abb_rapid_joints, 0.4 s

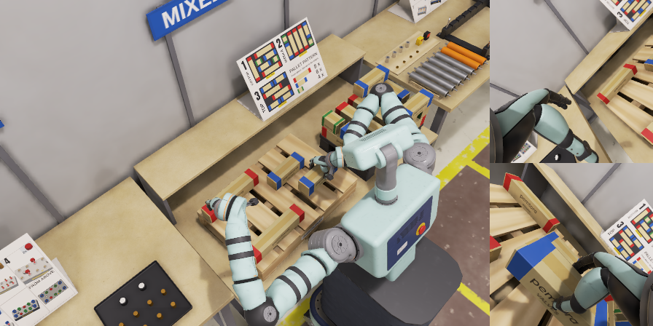R joints 100 54 -90 140 80 -104 145, 405 -83 242, 0 0 -100, 100 4 0, 50, tips 13 10 105, 18 72 106, 4 73 106. L joints 136 122 -90 122 130 -100 60, 396 400 495, 0 0 -100, -100 0 0, 81, tips 13 10 103, 18 -89 104, 3 -90 105. Torso joints 181. Base. Camera -234 722 1674, 50 -35 -80, -67 -74 -9
T_ROB_R: MoveAbsJ [99.7,54.2,-90.3,140.4,80.1,-103.9,144.6], vmax, fine, tool0;
T_ROB_R: g_MoveTo 50.3;
T_ROB_R: Set_thumb [13.1,9.6,104.8];
T_ROB_R: Set_index [17.5,72.3,105.6];
T_ROB_R: Set_middle [3.6,72.6,105.6];
T_ROB_L: MoveAbsJ [136.5,121.8,-90.0,122.0,130.4,-100.2,60.4], vmax, fine, tool0;
T_ROB_L: g_MoveTo 80.6;
T_ROB_L: Set_thumb [12.7,10.3,103.3];
T_ROB_L: Set_index [17.8,-89.1,104.3];
T_ROB_L: Set_middle [3.4,-89.5,105.2];
Set_torso [181.0];
Set_base [0.0,0.0,0.0];

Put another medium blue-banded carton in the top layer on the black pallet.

T_ROB_R: MoveAbsJ [97.7,75.3,-84.2,140.4,80.3,-90.1,120.6], vmax, fine, tool0;
T_ROB_R: g_MoveTo 35.3;
T_ROB_R: Set_thumb [16.8,52.3,89.7];
T_ROB_R: Set_index [16.8,43.3,99.6];
T_ROB_R: Set_middle [3.8,55.7,101.7];
T_ROB_L: MoveAbsJ [136.5,121.9,-90.0,122.0,130.4,-100.2,60.3], vmax, fine, tool0;
